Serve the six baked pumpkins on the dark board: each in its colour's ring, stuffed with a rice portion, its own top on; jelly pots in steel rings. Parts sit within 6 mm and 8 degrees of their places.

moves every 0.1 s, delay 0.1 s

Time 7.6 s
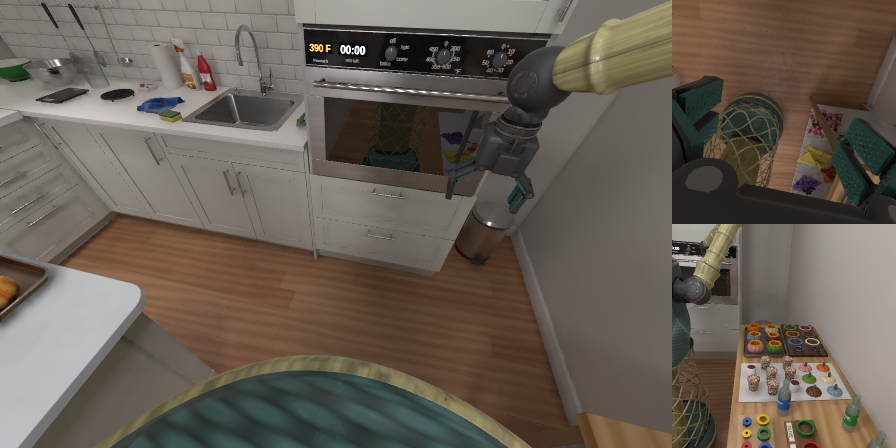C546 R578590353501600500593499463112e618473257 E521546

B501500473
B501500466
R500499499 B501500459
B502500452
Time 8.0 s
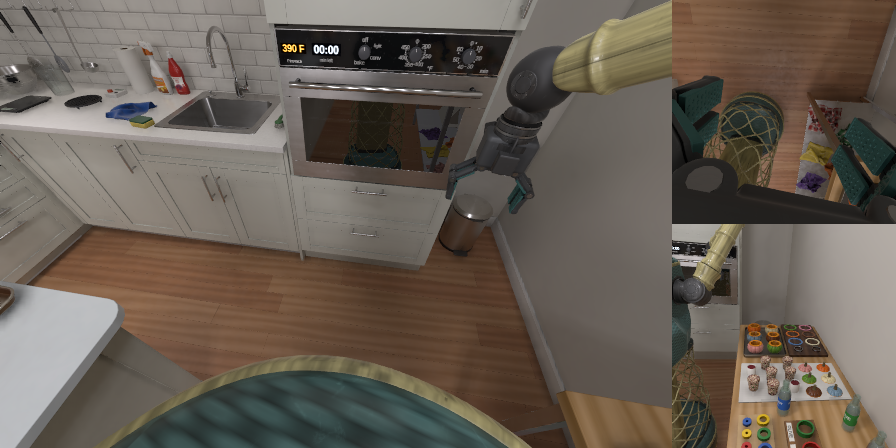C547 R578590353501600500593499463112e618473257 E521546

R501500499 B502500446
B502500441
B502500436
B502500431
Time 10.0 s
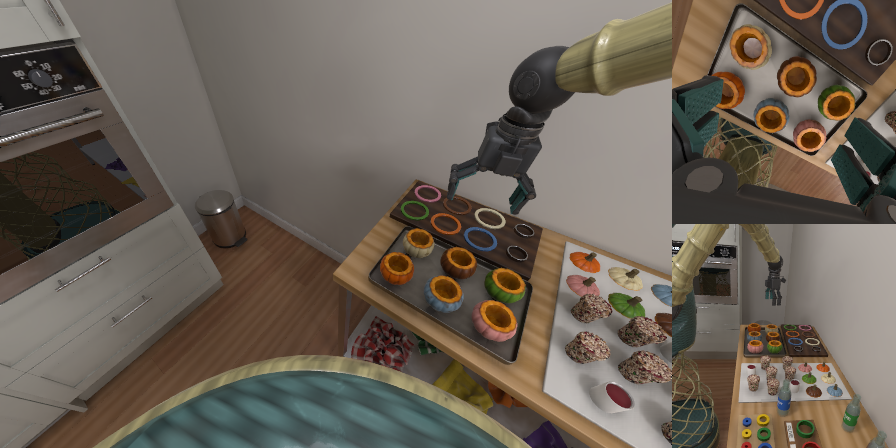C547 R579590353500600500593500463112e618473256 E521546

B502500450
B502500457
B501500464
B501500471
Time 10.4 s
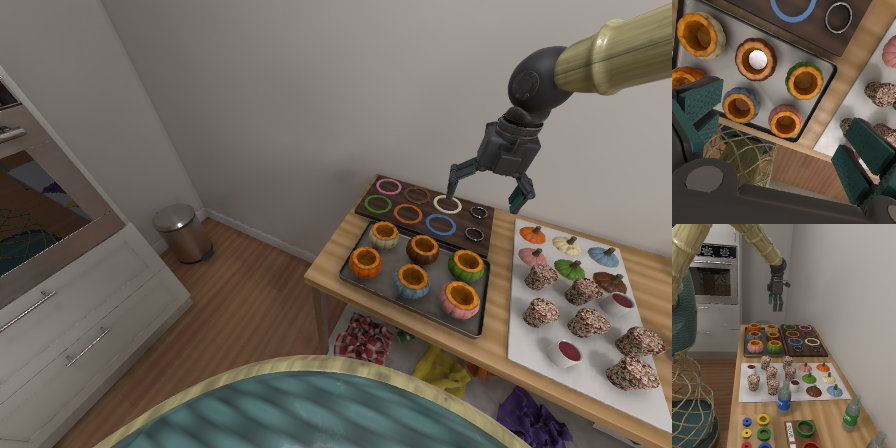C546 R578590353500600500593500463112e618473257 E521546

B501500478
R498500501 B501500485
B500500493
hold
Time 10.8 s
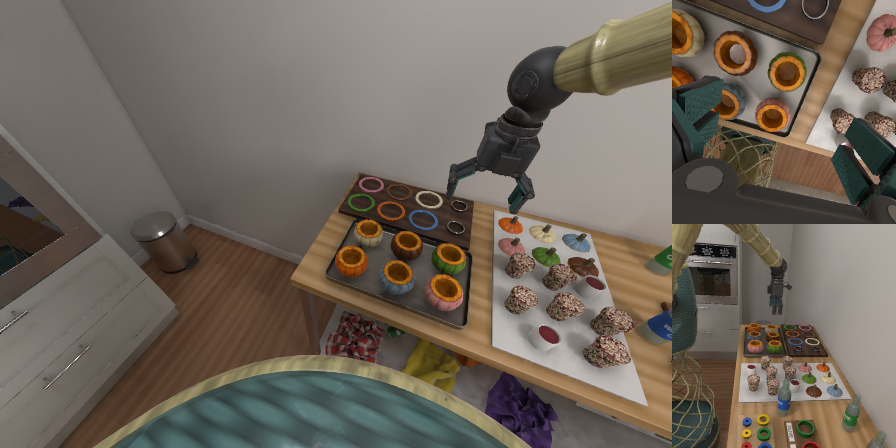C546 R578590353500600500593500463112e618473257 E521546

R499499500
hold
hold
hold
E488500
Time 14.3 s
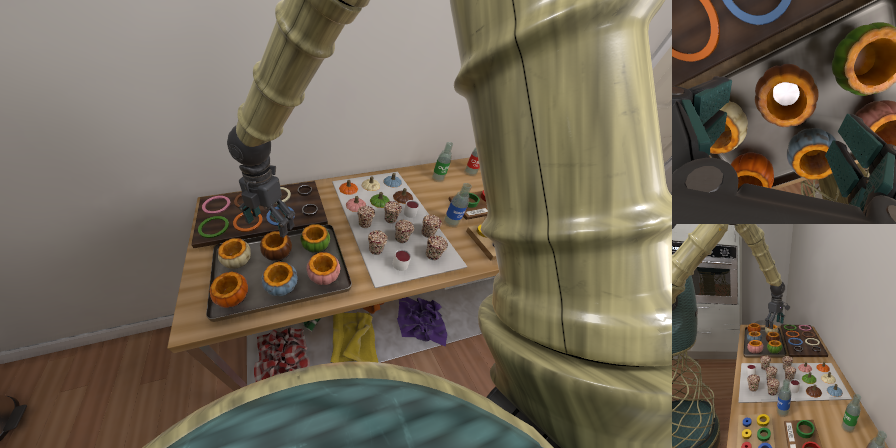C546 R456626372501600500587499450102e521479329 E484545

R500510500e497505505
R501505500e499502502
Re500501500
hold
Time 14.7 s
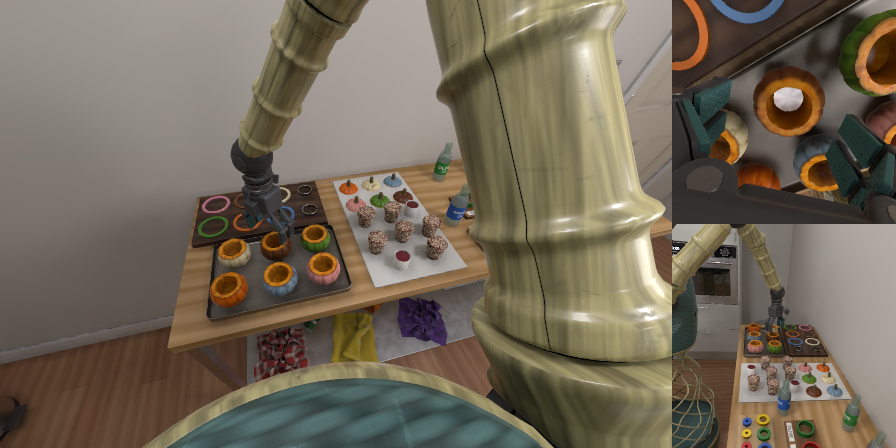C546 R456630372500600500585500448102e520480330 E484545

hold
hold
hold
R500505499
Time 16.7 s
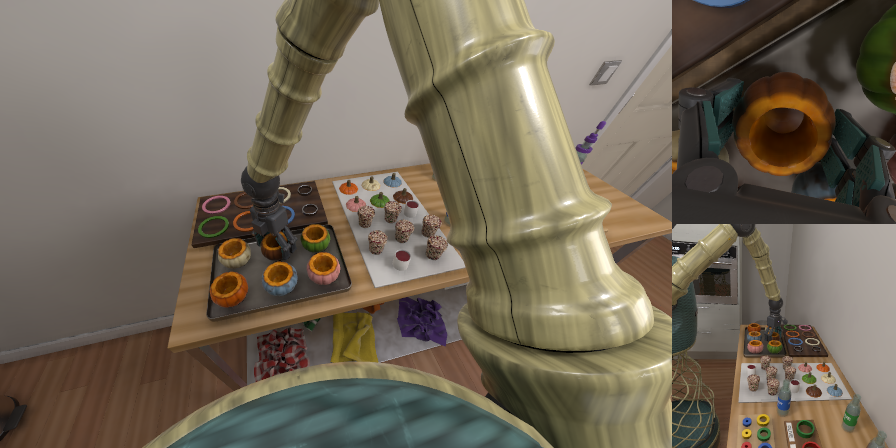C546 R457646371500600500585500448085e513488336 E484545

hold
hold
R499495500
R499488501
R497479505
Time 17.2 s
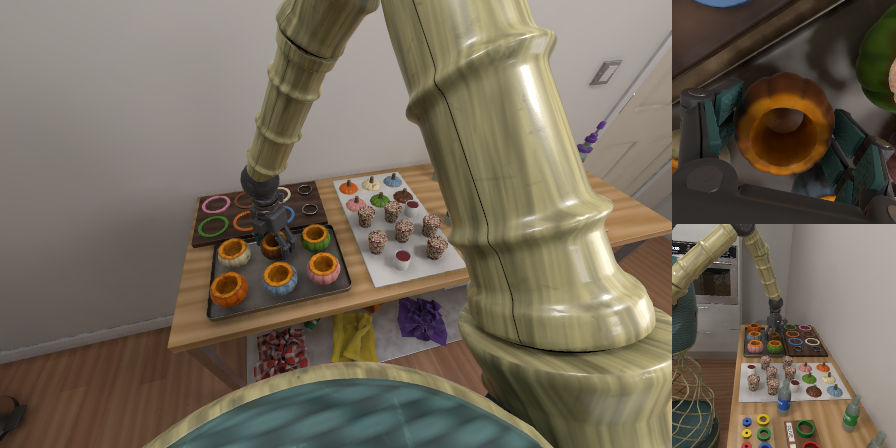C546 R457644371500600500585500448084e514487335 E484545

R494472510e512490496
R487470520e511495500
R481473531e507503506
R476481538e500513512
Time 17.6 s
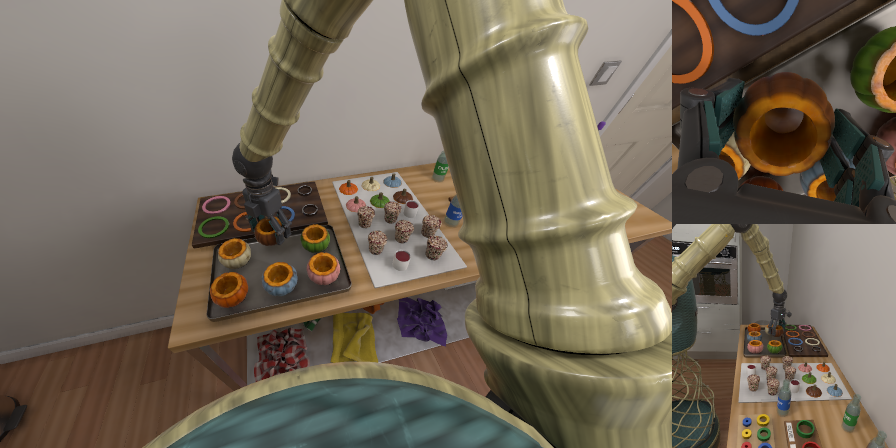C546 R452632380500600500585500448084e518485335 E484545

R473488542e493519517
R472495544e488524519
R472499544e486528520
R472501544e484531520
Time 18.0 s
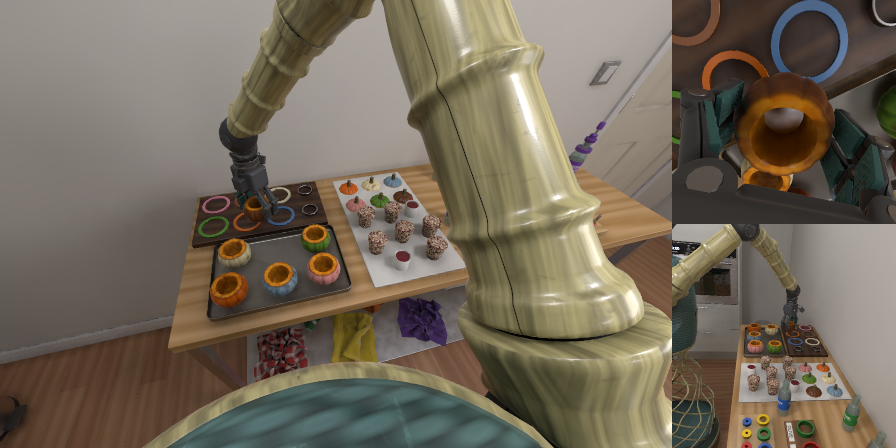C546 R440629399500600499585499448084e514495343 E484545

R472501544e483532519
R472502544e481534518
R472504543e480537517
R475506539e481537515
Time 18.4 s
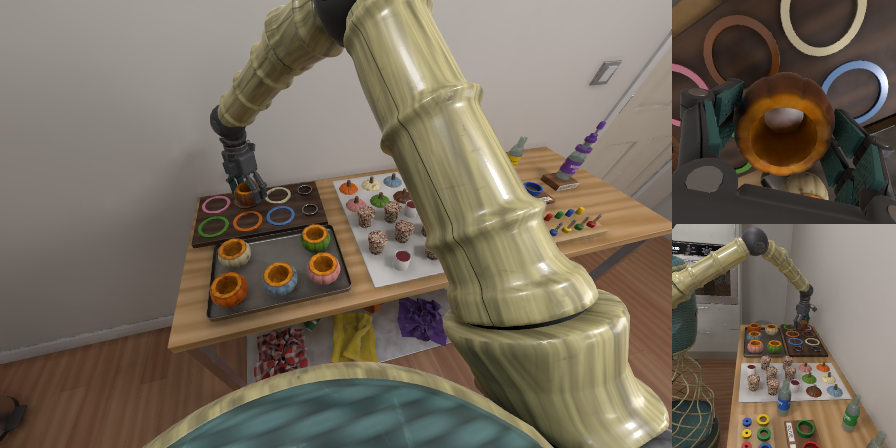C546 R428630418500600499585499448084e506510351 E484545

R480508533e483534512
R487510522e487525508
R493510511e492515505
R497505504e497506502
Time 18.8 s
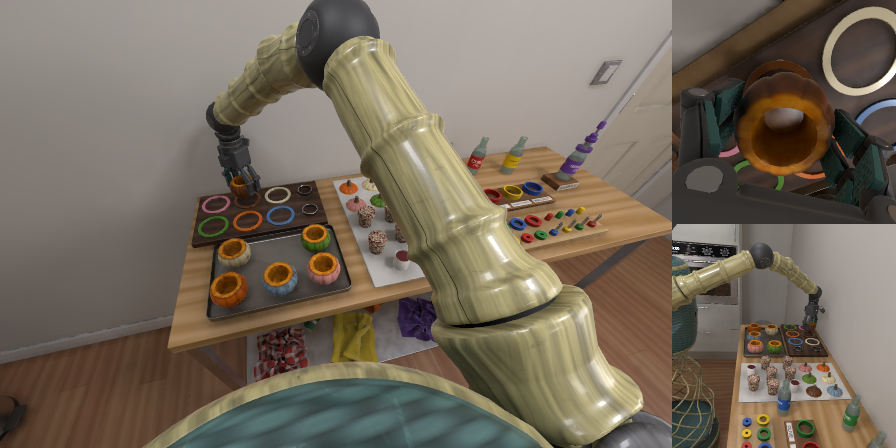C546 R422634428500600499585499448084e501522355 E484545

R499501501
hold
hold
hold
R500504500
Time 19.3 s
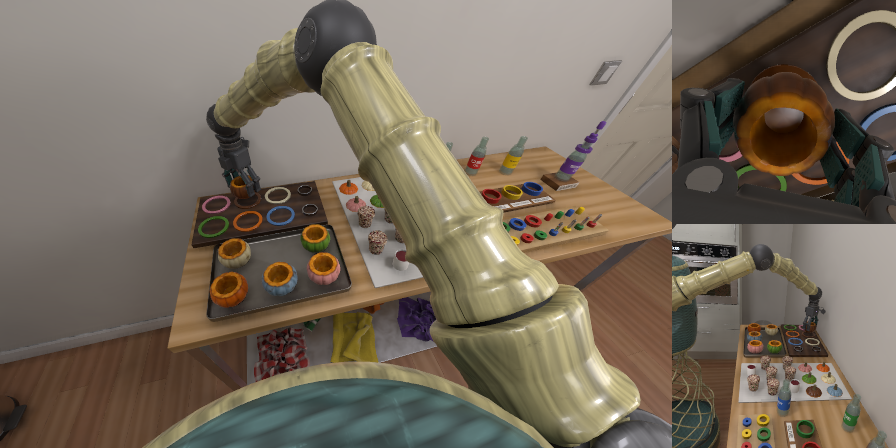C546 R422635428500600500585500448084e500523355 E484545

R500509500
R500513499
R500513499
R500510499
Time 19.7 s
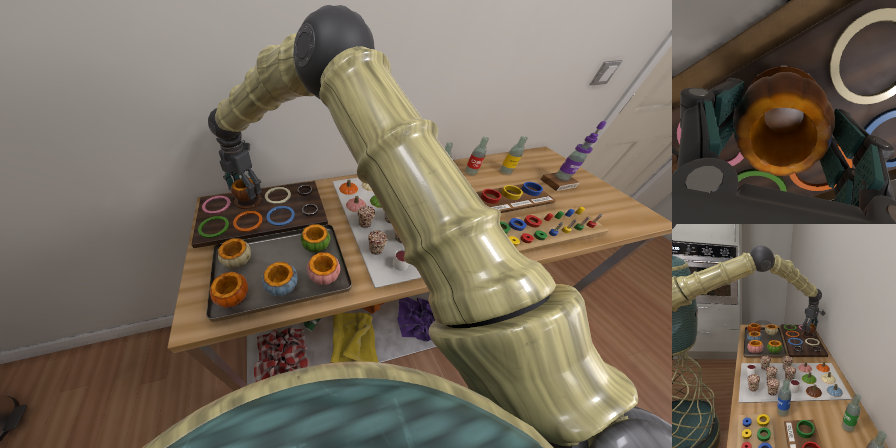C546 R422639428500600500585500448084e500525356 E484545

R500507500
R500504500
R500502499500500500513
hold
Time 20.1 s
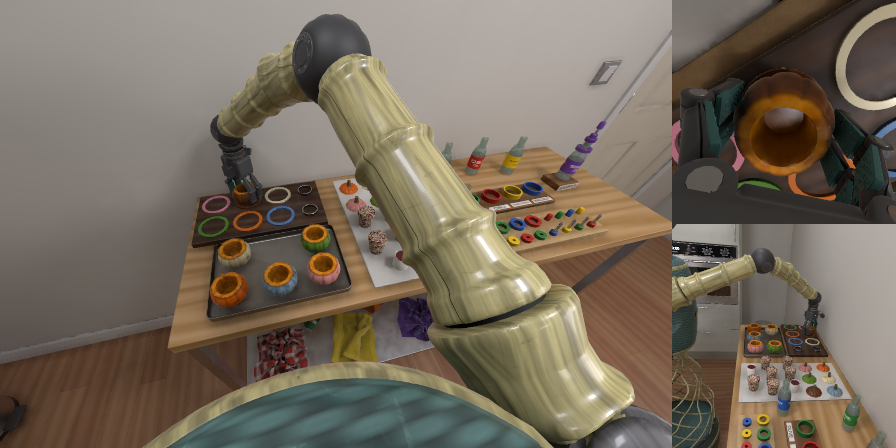C546 R422642429500600500585500448084e499526357 E484545

hold
R500500500
hold
hold
R500490500
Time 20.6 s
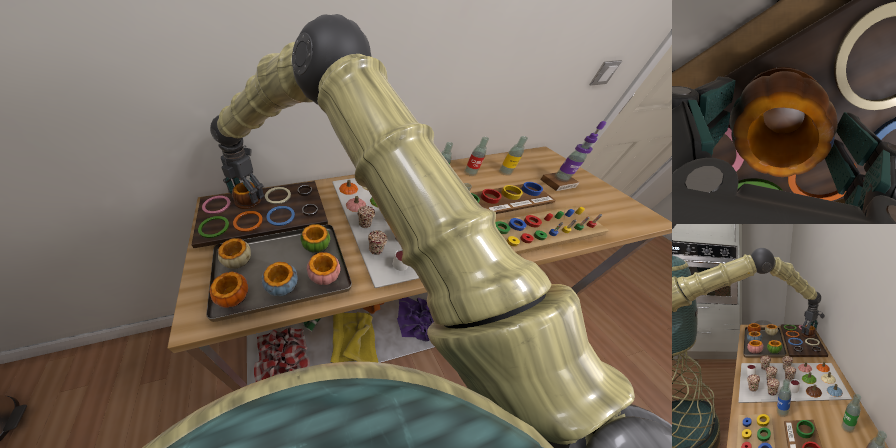C546 R422642428500600500585500448097e499526357 E484545

R500481499
R501474493
R501474484500500500505e507476491
R503480469e509468486
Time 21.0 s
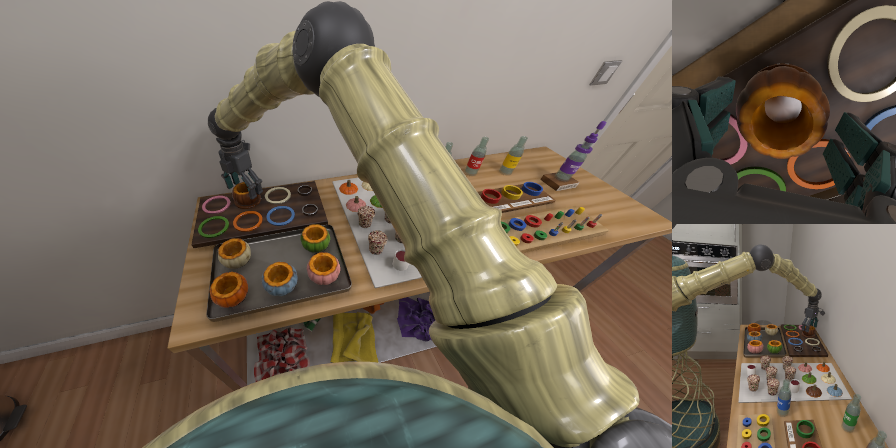C546 R422634426500600500585500448097e501519353 E484545

R505490454e507464482
R506496446e505464479
R506498444e503467478
R506501443e501470477
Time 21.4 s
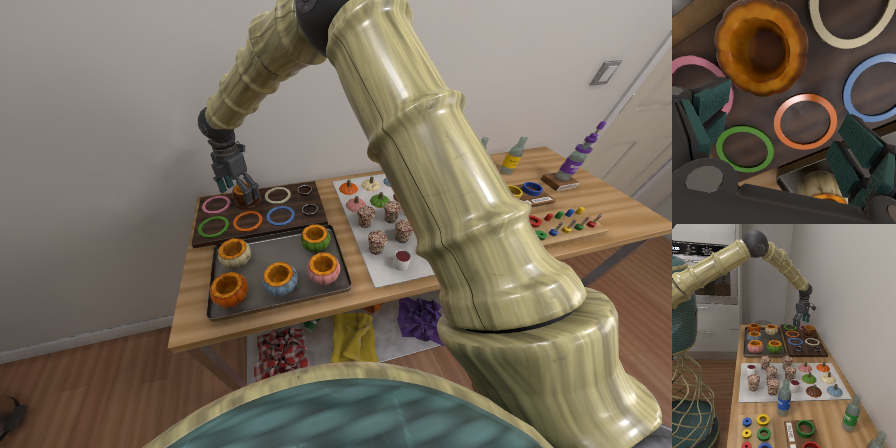C546 R424630407500600501585501448102e503503345 E484545

R506501443e499472477
R506501443e498474476
R506501444e497476476
R506504447e495481478
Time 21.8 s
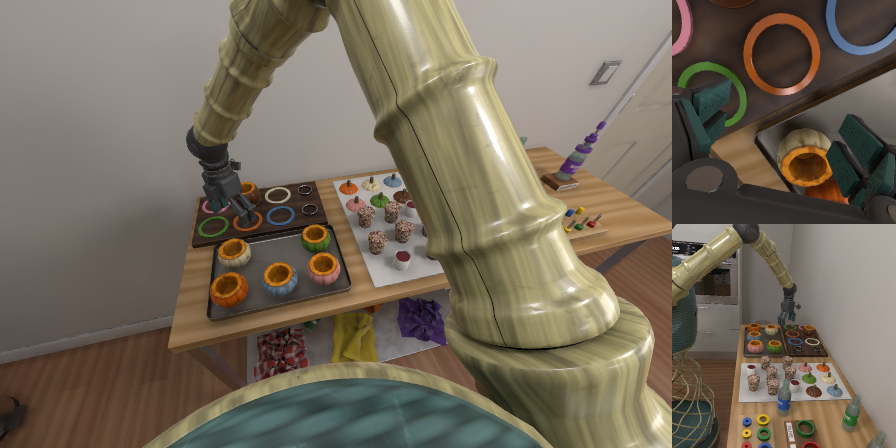C546 R427631382500600501585501448102e502491333 E484545

R505507453499500499500e493486481
R503511467e492495489
R501513483e493501497
R501509494e496503501
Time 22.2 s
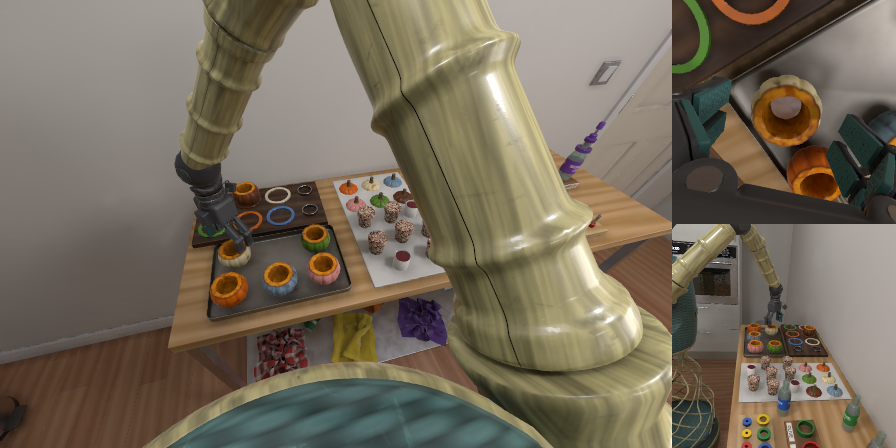C546 R429634365500600501585500448102e499487328 E484545

R501504499e499502502
R500500500e501501501
Re501501501
hold
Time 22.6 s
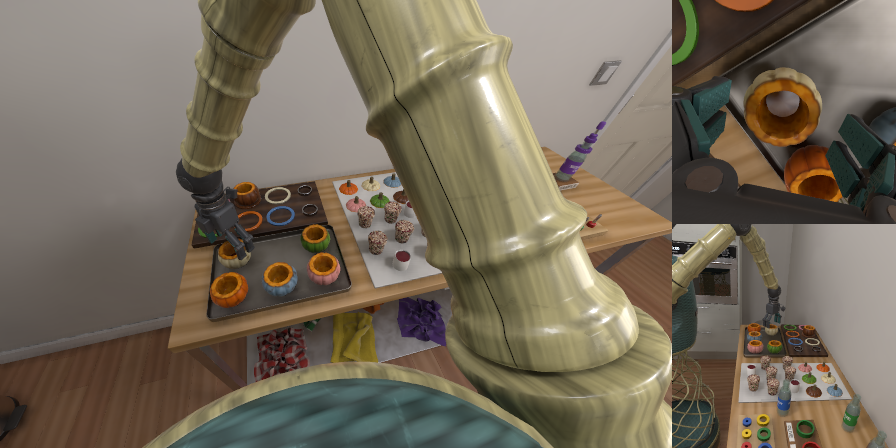C546 R429636364500600500585500448102e499488328 E484545

hold
R500506500
R499513500
R499519500
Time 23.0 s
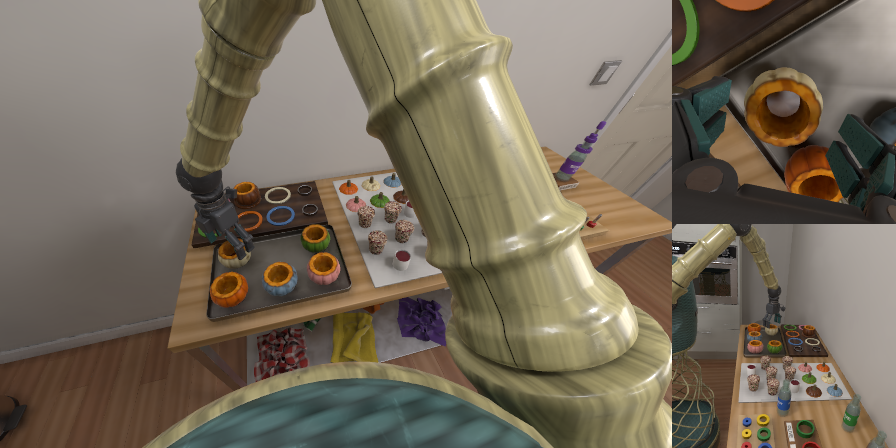C546 R429638364500600500585500448102e497489329 E484545

R499520500
R500516499
R500510499
R500505500
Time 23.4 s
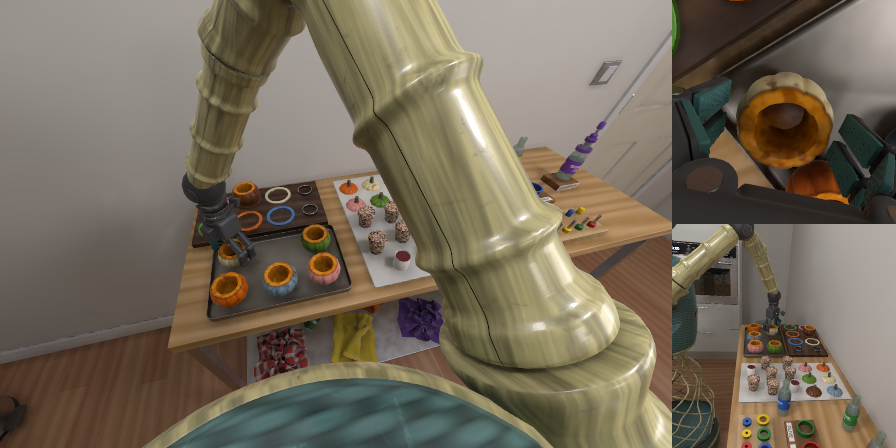C546 R428645364500600500585500448102e494493330 E484545

hold
hold
R501500499500500500476
hold
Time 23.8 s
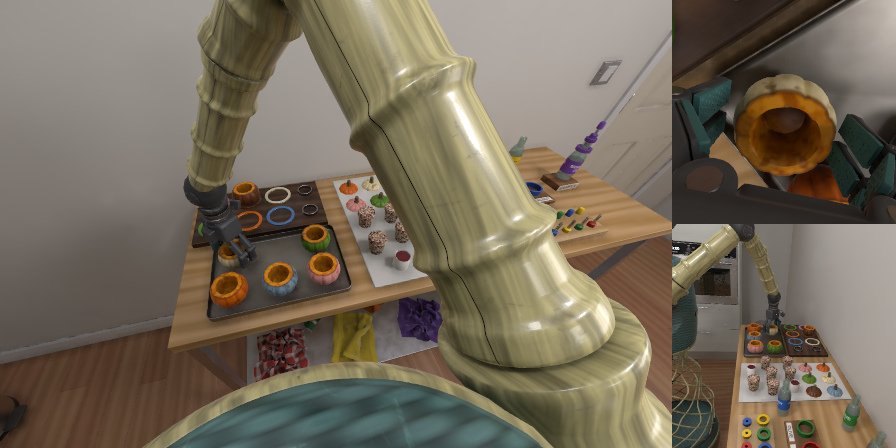C546 R428646364500600500585500448102e494494330 E484545

R500500500
hold
hold
hold
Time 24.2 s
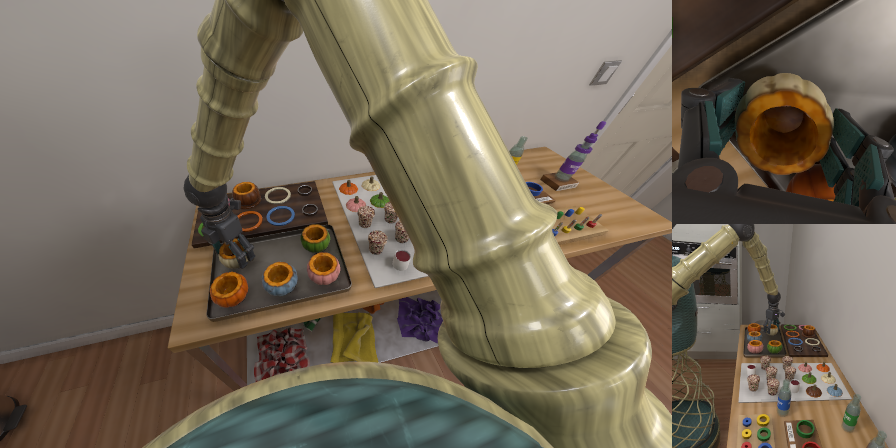C546 R428646364500600500585500448082e494493330 E484545

hold
R500500500500500500496
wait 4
R500494500
R500487502
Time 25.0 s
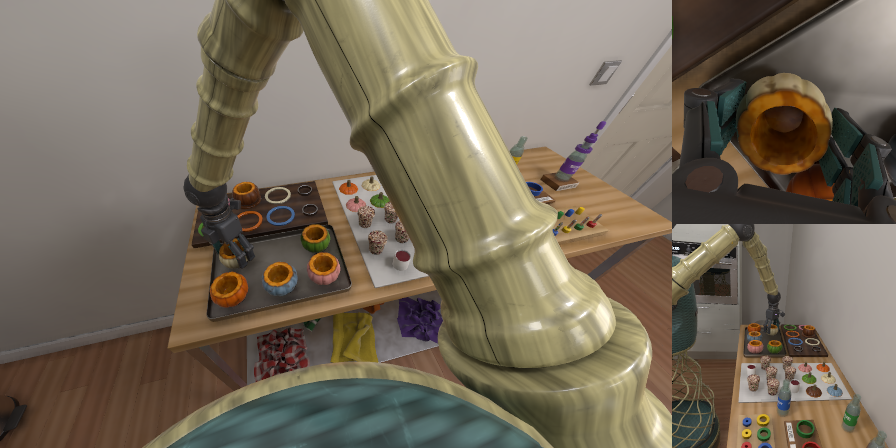C546 R428646364500600500585500448081e494493330 E484545

R502476507e515489499
R504469514e521488501
R508467528e525491506
R511472540e526497513
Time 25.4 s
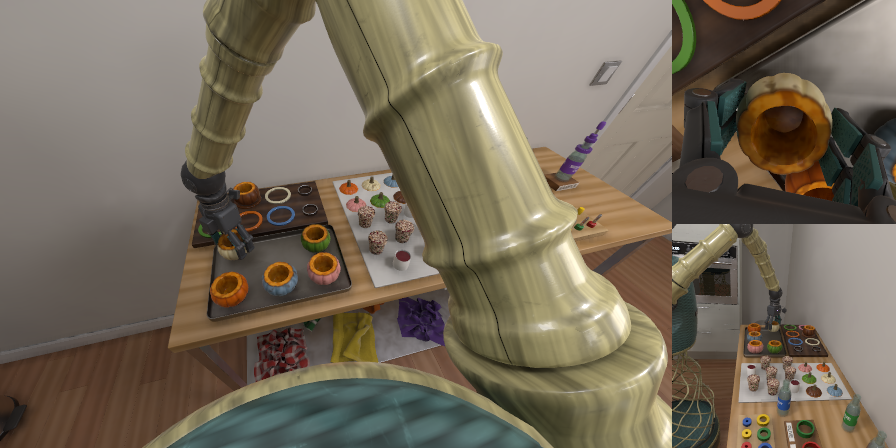C546 R430635369500600500585500448081e502488331 E484545

R513480549e524505519
R514488553e520511522
R515494554e517515523
R515497554e515518523
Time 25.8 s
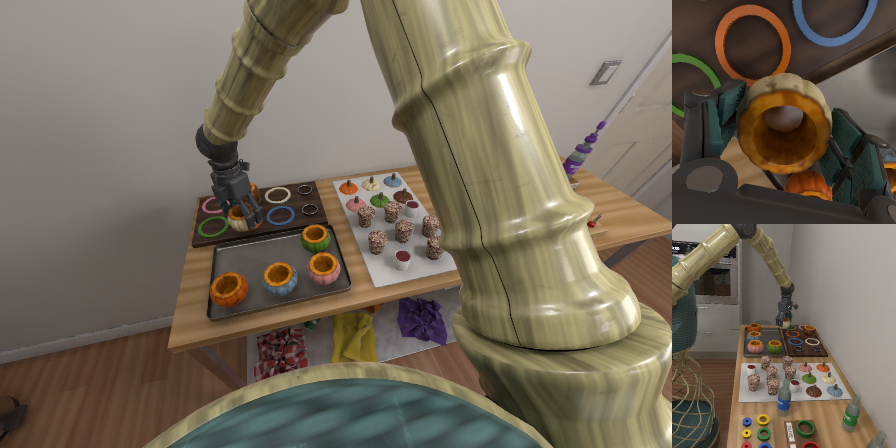C546 R436627390500600499585499448081e512493340 E484545

R514498554e514520522
R514498555e512521521
R515500554e510523521
R514503553e509525521
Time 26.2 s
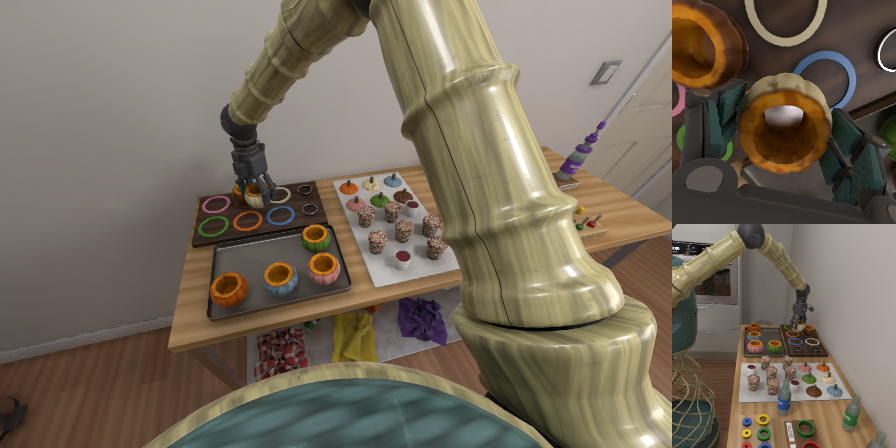C546 R442627414501600499585499448081e517503350 E484545

R513509548e506527520
R511514540
R507516525
R502514511
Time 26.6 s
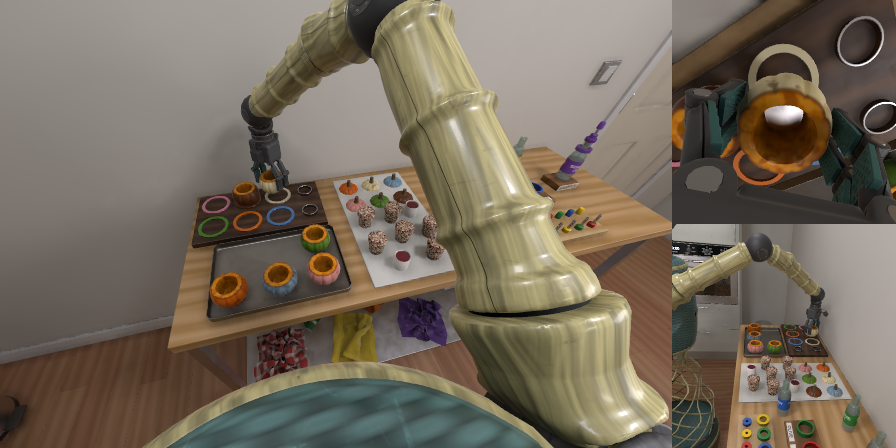C546 R448632433501600499585499448081e519514358 E484545

R500508502
hold
hold
hold
